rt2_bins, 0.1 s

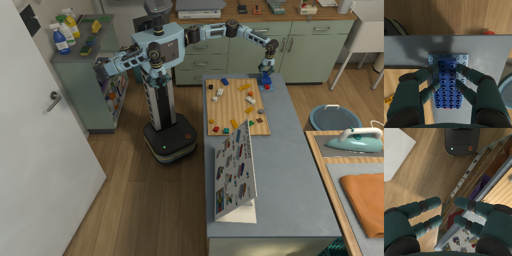R 415 -178 1146, 0 0 -100, 0 100 0, 19, tips 19 -18 109, 19 17 109, -19 17 109, -19 -17 109. L 413 634 913, -2 -2 -100, 53 85 -2, 25, tips 18 19 130, 19 -22 131, -19 -21 131, -19 20 130. Base. Camera 1472 -561 2037, -58 32 -75, 50 86 -3

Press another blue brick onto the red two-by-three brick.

0 128 128 128 128 128 128 212 128 128 128 128 128 128 128 128 128 128 128 128 128 128 126 128 128 128 232 128 128 128 128 128 128 128 128 128 128 128 128 128 128 128
